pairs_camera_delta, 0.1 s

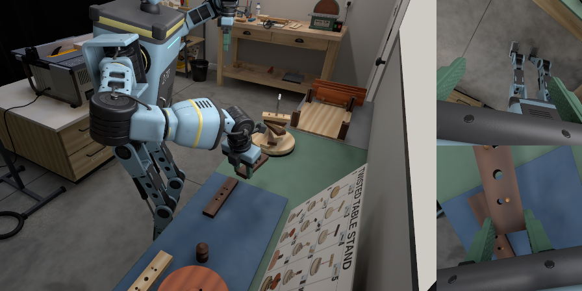R 80 83 877, 14 68 72, 78 37 -51, 38. L 40 -465 1260, -2 82 57, -13 56 -82, 110. Base. Camera 687, 3 -82 -57

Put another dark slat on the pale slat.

R: position x=+23 y=-45 z=+24 rotation rx=+0.2 ry=+6.3 rz=+4.1 grip=-38 | L: position x=+0 y=+0 z=+0 | base forward=+0 left=+0 turn_left=+0.0
